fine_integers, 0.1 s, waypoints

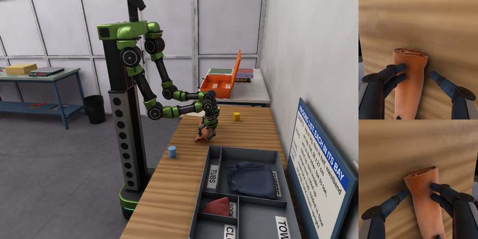R 506 -93 39, -36 5 -93, -93 9 36, 47, tips 0 -33 146, 12 32 147, -12 32 146. L 506 86 38, -36 -4 -93, 93 8 -36, 47, tips 0 32 145, 12 -32 146, -12 -32 147. Base. Camera 684 -1526 849, -22 88 -42, 97 22 -5
50612,-9287,3883,19351,-21286,-4103,4707,0,-3258,14596,1152,3151,14652,-1152,3168,14621,50638,8597,3842,-19465,-21162,4046,4692,0,3248,14534,1151,-3151,14638,-1152,-3158,14695,0,0,0

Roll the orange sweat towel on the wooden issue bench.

50815,-9331,3752,20043,-21986,-2945,4652,0,-3268,14562,1151,3210,14626,-1151,3139,14631,50874,8650,3775,-20126,-21853,2898,4592,0,3300,14532,1152,-3071,14629,-1151,-3140,14681,46,34,0
